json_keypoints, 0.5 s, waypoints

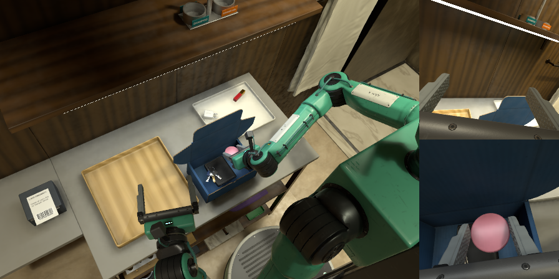R 490 112 136, 71 2 -71, 4 -100 1, 54. L 348 466 496, 93 -36 -7, -35 -93 13, 110. Base. Camera 39 606 1286, 40 -33 -85, -52 -85 9
{"right": {"points": [405.1, 109.3, 220.4, 488.7, 148.9, 135.3, 491.5, 74.6, 136.0]}, "left": {"points": [236.8, 509.9, 504.9, 325.3, 406.0, 504.7, 371.2, 526.5, 488.0]}, "base": [0.0, 0.0, 0.000]}

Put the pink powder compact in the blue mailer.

{"right": {"points": [404.7, 124.7, 221.0, 489.3, 159.4, 136.1, 489.8, 90.7, 136.3]}, "left": {"points": [236.8, 509.3, 505.1, 325.3, 405.4, 504.8, 371.2, 525.8, 488.4]}, "base": [0.1, 0.0, 0.000]}
